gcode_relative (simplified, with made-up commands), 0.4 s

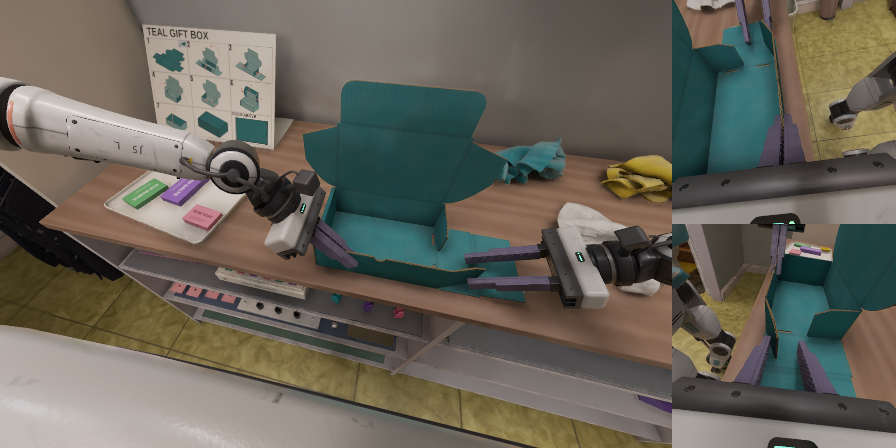R 416 -204 32, 2 87 -50, 100 -3 0, 45. L 381 35 53, 1 -64 -77, -100 2 -3, 3. Base. Head 11 52. Camera 143 15 461, 61 12 -78, 20 -98 0

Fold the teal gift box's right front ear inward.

T1 G91 G1 X27.1 Y74.5 Z1.0 A0.1 B0.2 C5.3 S44.4
T2 G91 G1 X0.0 Y0.0 Z0.0 A0.0 B0.0 C0.0 S0.3
